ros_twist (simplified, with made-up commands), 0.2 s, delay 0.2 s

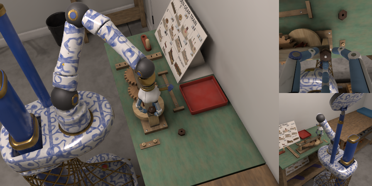R 397 -81 969, 0 0 -100, -59 -81 0, 42, tips 0 -29 146, 25 14 146, -25 14 146. Base. Camera 268 -951 2092, 7 66 -75, 96 -25 -13

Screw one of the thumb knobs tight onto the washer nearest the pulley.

twist: {linear: {x: 0.002, y: -0.004, z: -0.004}, angular: {x: 0.00, y: 0.00, z: 2.15}}
gripper: {position: 0.042}
thumb: {thumb_x: 0.000, thumb_y: 0.000, thumb_z: 0.000}
index: {index_x: 0.000, index_y: 0.000, index_z: 0.000}
middle: {middle_x: 0.000, middle_y: 0.000, middle_z: 0.000}
cmd_vel: {linear: {x: 0.000, y: 0.000}, angular: {z: 0.00}}
